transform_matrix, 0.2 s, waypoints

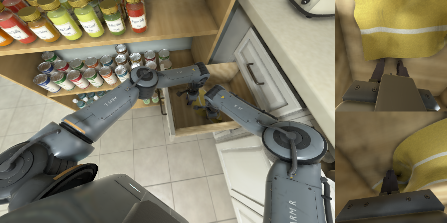R 556 -82 468, 6 -18 -98, 83 56 -6, 0. L 594 88 465, -3 -1 -100, -79 -61 3, 36. Base. Head 31 69. Camera 208 29 1183, 31 19 -93, 52 -85 0
right matrix: -0.555 0.830 0.056 0.556 0.811 0.555 -0.184 -0.082 -0.183 -0.057 -0.981 0.468; gripper: 0.000
left matrix: 0.614 -0.789 -0.031 0.594 -0.790 -0.614 -0.009 0.088 -0.012 0.030 -0.999 0.465; gripper: 0.036
base: 0.000 0.000 0.000
head: 0.548 1.201

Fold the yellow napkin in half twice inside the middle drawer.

right matrix: -0.557 0.829 0.053 0.556 0.812 0.556 -0.178 -0.081 -0.177 -0.056 -0.983 0.467
left matrix: 0.615 -0.787 -0.039 0.598 -0.788 -0.616 -0.007 0.105 -0.018 0.035 -0.999 0.462
base: 0.000 0.001 0.000
